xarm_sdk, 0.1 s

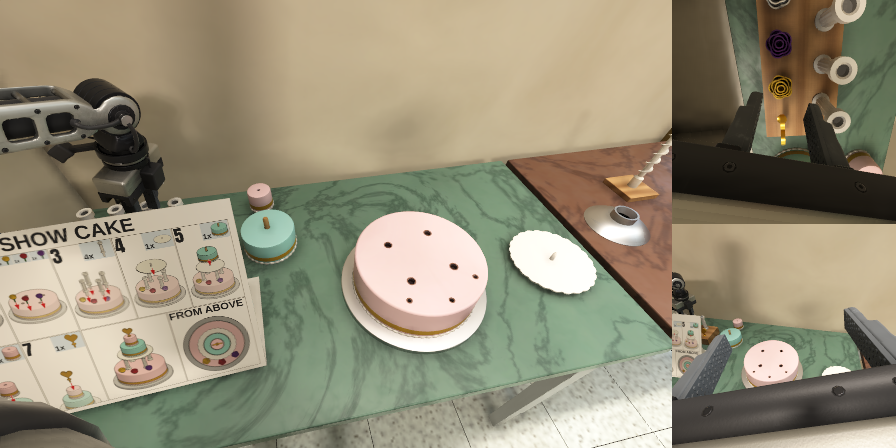R 258 -308 556, 76 63 -16, 65 -73 22, 110. L 406 490 166, -4 17 -98, 97 24 0, 42. Base. Head 18 46. Camera 116 25 573, 66 21 -72, 31 -95 0
right.set_servo_cartesian([258.4, -308.0, 556.4, 126.1, -74.2, 94.7])
right.set_gripper_position(850)
left.set_servo_cartesian([406.5, 489.9, 165.9, 180.0, -10.2, 104.1])
left.set_gripper_position(321)
base.move(0.0, 0.0, 0.0)
head.move(18.0, 46.2)

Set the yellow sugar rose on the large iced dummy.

right.set_servo_cartesian([258.3, -308.0, 556.4, 126.1, -74.2, 94.6])
left.set_servo_cartesian([404.6, 489.2, 140.9, 180.0, -10.2, 103.6])
head.move(18.0, 46.1)
